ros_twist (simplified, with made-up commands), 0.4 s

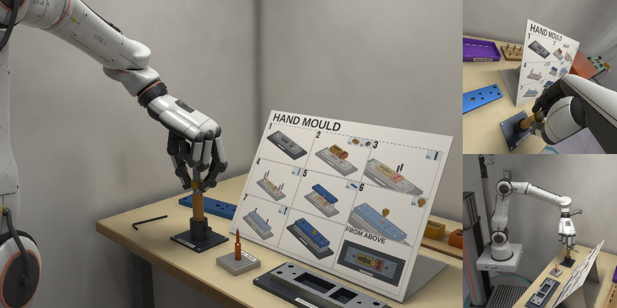R 558 -59 139, -1 0 -100, 16 -99 -1, 18, tips 22 46 176, 34 85 178, 9 85 178, -14 57 83, -30 58 75. Base. Camera -320 -501 466, 89 37 -26, 37 -93 -2

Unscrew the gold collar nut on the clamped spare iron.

twist: {linear: {x: 0.000, y: 0.000, z: 0.001}, angular: {x: 0.01, y: 0.00, z: 1.71}}
gripper: {position: 0.003}
thumb: {thumb_x: 0.000, thumb_y: 0.000, thumb_z: 0.000}
index: {index_x: 0.000, index_y: 0.000, index_z: 0.000}
middle: {middle_x: 0.000, middle_y: 0.000, middle_z: 0.000}
ring: {ring_x: -0.001, ring_y: 0.006, ring_z: -0.006}
little: {little_x: -0.003, little_y: 0.005, little_z: -0.006}
cmd_vel: {linear: {x: 0.000, y: 0.000}, angular: {z: 0.000}}
